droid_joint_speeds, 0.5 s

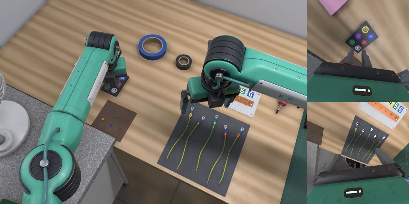R joints 91 30 -82 92 -89 99 -118, 621 -117 198, 0 0 -100, 0 -100 0, 110. L joints 85 3 -96 25 -87 83 -159, 823 137 48, 0 0 -100, 0 -100 0, 25. Torso joints 685. Camera 337 72 819, 45 -8 -89, -16 -99 0

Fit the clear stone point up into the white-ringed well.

[0.00, 0.00, 0.00, 0.00, 0.00, 0.00, 0.00, 0.00, 0.16, 0.06, 0.03, 0.12, 0.03, 0.16, 0.06, 0.63, 0.000]
